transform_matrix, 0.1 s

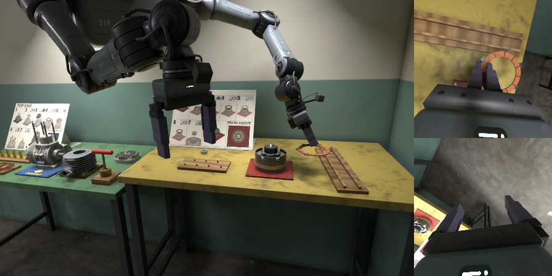R 603 -45 275, 2 3 -100, 15 -99 -3, 94. L 423 535 119, 35 31 -88, 73 -68 6, 11. Base. Camera 1041 -244 431, -84 46 -29, 49 87 -4
right matrix: 0.989 0.149 0.022 0.603 0.148 -0.988 0.031 -0.045 0.027 -0.027 -0.999 0.275; gripper: 0.094
left matrix: 0.581 0.733 0.355 0.423 0.666 -0.678 0.311 0.535 0.468 0.056 -0.882 0.119; gripper: 0.011
base: 0.000 0.000 0.000

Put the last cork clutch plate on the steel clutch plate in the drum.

right matrix: 0.989 0.149 0.023 0.603 0.148 -0.988 0.030 -0.045 0.027 -0.026 -0.999 0.275
left matrix: 0.602 0.722 0.342 0.378 0.649 -0.691 0.317 0.511 0.466 0.032 -0.884 0.132; gripper: 0.000
